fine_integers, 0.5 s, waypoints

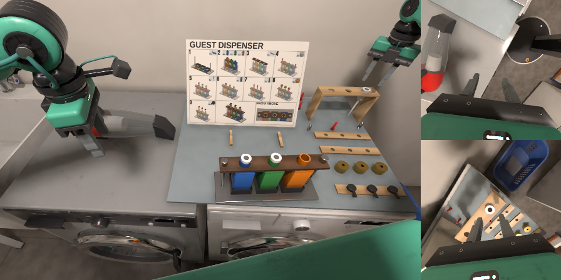R 597 -671 196, -2 1 -100, -81 -59 1, 38. L 443 158 251, 0 0 -100, -100 -3 0, 54. Base. Camera 132 -17 567, 64 -13 -76, -20 -98 0
59660,-67085,19602,-27981,14266,304,3772,44316,15777,25129,-22472,21905,47,5400,0,0,0

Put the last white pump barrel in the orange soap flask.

60196,-67925,18232,-28044,14299,143,3772,44275,15777,25134,-22481,21913,44,5400,0,-2,-1
